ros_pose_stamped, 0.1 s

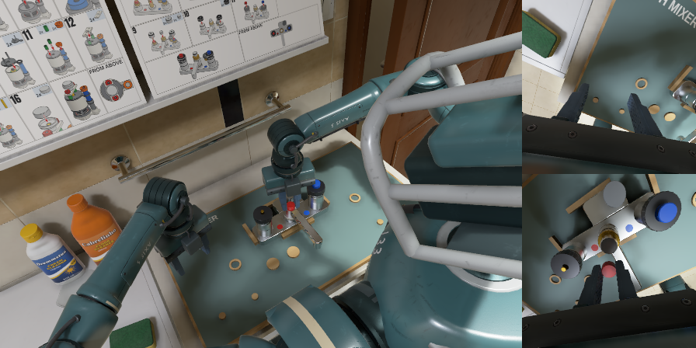R 426 18 967, -1 -1 -100, -30 -95 1, 21. L 412 281 978, 0 0 -100, 25 -97 0, 59. Base. Camera -57 310 1661, 63 -29 -72, -50 -86 -9
right_pose: {position: {x: 0.4265, y: 0.0183, z: 0.9672}, orientation: {x: 0.988, y: -0.152, z: -0.003, w: 0.003}}
right_gripper: {position: 0.0208}
left_pose: {position: {x: 0.4115, y: 0.2809, z: 0.9782}, orientation: {x: -0.992, y: -0.124, z: 0.001, w: 0.000}}
left_gripper: {position: 0.0595}
base: {forward: 0.0000, left: 0.0000, turn_left: 0.000}

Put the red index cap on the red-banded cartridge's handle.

right_pose: {position: {x: 0.4488, y: 0.0596, z: 0.9721}, orientation: {x: 0.988, y: -0.152, z: 0.000, w: 0.001}}
right_gripper: {position: 0.0000}
left_pose: {position: {x: 0.4114, y: 0.2810, z: 0.9781}, orientation: {x: -0.992, y: -0.124, z: 0.001, w: 0.000}}
base: {forward: 0.0001, left: 0.0001, turn_left: 0.000}
